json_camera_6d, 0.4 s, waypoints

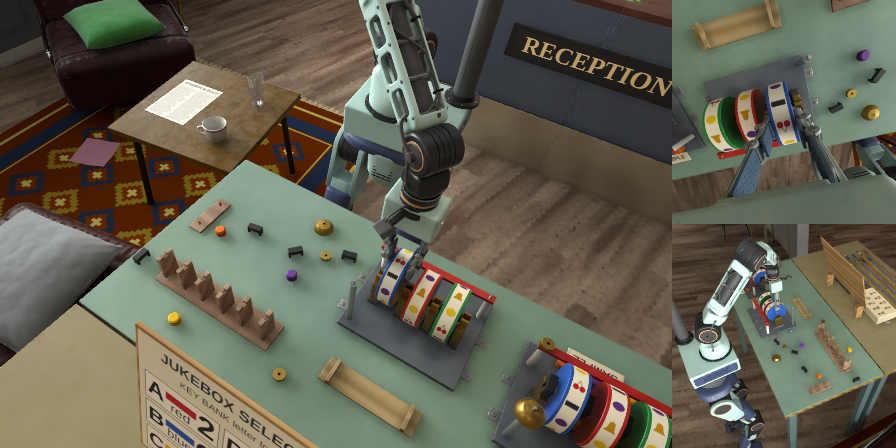R 123 75 860, -6 65 76, -85 -43 30, 34. Base. Camera 855, 5 -65 -76
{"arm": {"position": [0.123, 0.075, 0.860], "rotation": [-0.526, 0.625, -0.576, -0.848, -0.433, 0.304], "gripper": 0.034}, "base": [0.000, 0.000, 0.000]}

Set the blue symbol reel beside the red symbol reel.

{"arm": {"position": [0.122, 0.076, 0.862], "rotation": [-0.527, 0.626, -0.575, -0.849, -0.428, 0.311], "gripper": 0.000}, "base": [0.000, 0.000, 0.000]}
